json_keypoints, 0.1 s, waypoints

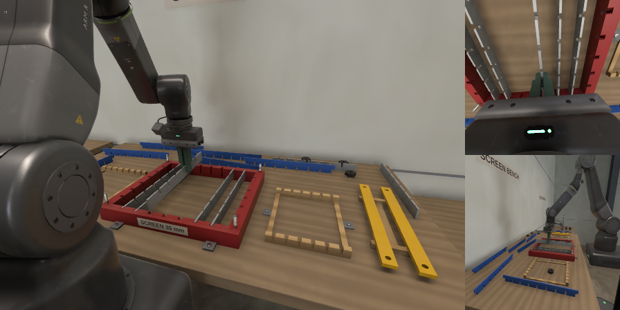R 469 47 76, 5 0 -100, -1 100 0, 4. Base. Camera -61 -279 345, 88 30 -36, 31 -95 -2
{"arm": {"points": [463.7, 47.4, 195.7, 469.4, 35.3, 75.8, 469.1, 59.0, 75.8]}, "base": [0.0, 0.0, 0.000]}

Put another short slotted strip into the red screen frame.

{"arm": {"points": [464.4, 47.1, 185.7, 469.2, 37.1, 65.8, 469.2, 57.1, 65.8]}, "base": [0.5, 0.3, 0.000]}
